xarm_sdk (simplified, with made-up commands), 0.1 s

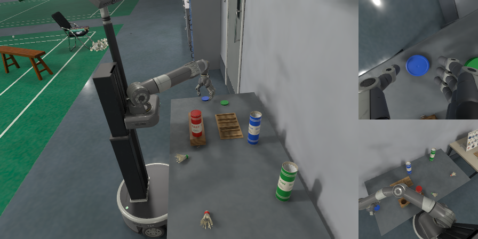R 514 542 44, 2 -2 -100, 85 -53 2, 92, tips 0 -59 176, 30 56 178, 0 57 178, -30 56 178. Base. Camera 351 -1265 1133, -4 81 -59, 100 -2 -9
arm.set_servo_cartesian([513.7, 541.7, 43.6, 178.7, 0.2, 58.0])
arm.set_gripper_position(514)
arm.move_thumb(0.0, -58.8, 175.7)
arm.move_index(30.3, 56.1, 178.2)
arm.move_middle(0.0, 56.6, 178.3)
arm.move_ring(-30.3, 55.8, 178.2)
base.move(0.0, 0.0, 0.0)

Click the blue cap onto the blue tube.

arm.set_servo_cartesian([514.8, 541.6, 27.4, 178.1, -0.1, 58.0])
arm.set_gripper_position(512)
arm.move_thumb(0.0, -58.9, 175.7)
arm.move_index(30.3, 56.6, 178.2)
arm.move_middle(0.0, 56.5, 178.4)
arm.move_ring(-30.3, 55.9, 178.0)
